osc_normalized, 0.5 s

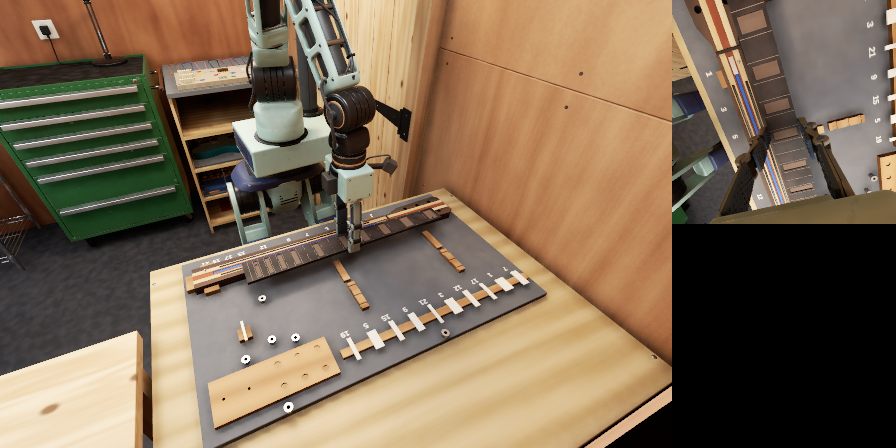R 403 10 75, 1 0 -100, 100 -6 1, 50. Base. Camera 879 -261 561, -69 35 -64, 46 89 -1

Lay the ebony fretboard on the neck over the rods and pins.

[-0.287, -0.483, -0.035, 0.000, 0.000, 0.000, 0.45, 0.000, 0.000, 0.000]
